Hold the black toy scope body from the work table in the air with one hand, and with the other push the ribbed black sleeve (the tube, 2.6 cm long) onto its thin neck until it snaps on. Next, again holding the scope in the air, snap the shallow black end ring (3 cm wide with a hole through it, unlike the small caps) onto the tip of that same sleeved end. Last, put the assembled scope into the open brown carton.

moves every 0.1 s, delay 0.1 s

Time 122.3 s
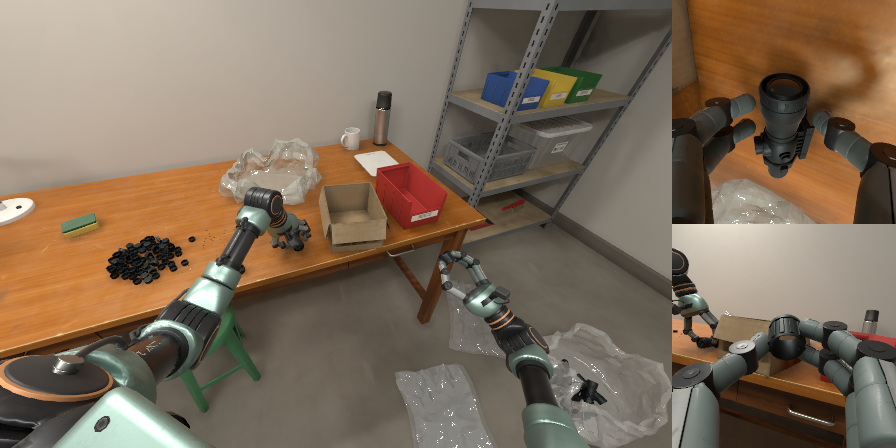C540 R571627365443464574582481554021t500481645i512520647m488518647e574616255 L467647407519590538413534463047t500533646i512469647m488468647e431614311 E525540

Lt500495500i500505500m500505500
Lt500495500i500505500m500505500
Lt500495500i500505500m500505500
Lt500495500i500505500m500505500
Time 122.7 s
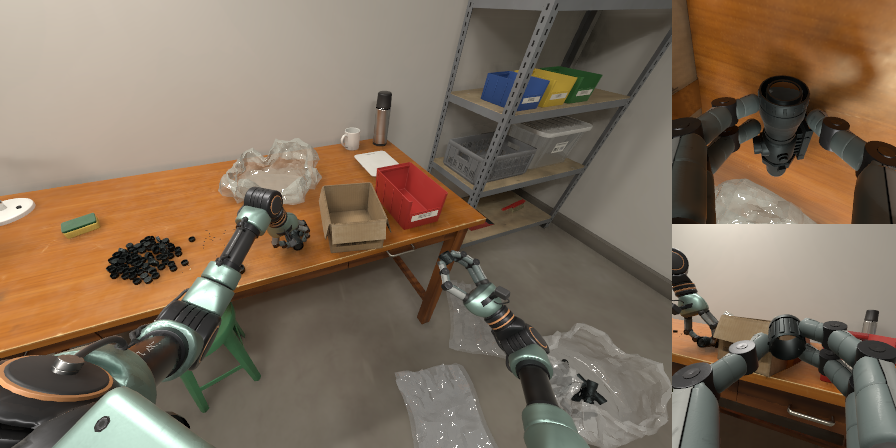C540 R571627365443464574582481554021t500481645i512520647m488518647e574616255 L467647407519590538413534463036t500527646i512474646m488474647e431614311 E525540

Lt500495500i500505500m500505500
Lt500499500i500501500m500505500
Lm500505500
Lt500486495i500511497m500510497
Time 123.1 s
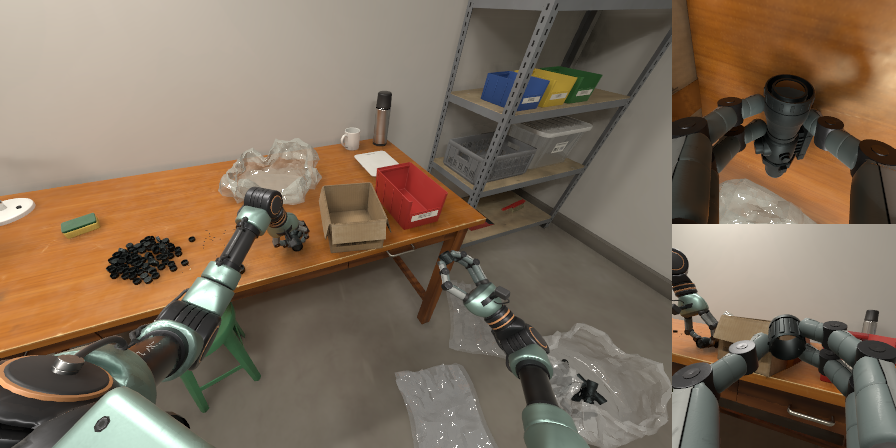C540 R571627365443464574582481554021t500481645i512520647m488518647e574616255 L467647407519590538413534463029t500524646i512477647m488478647e431614311 E525540

Lt500472487i500521492m500518492
Lt500472487i500522492m500518492
Rt500523490i500476490m500478491 Li500522491m500519492
Lt500473488i500523491
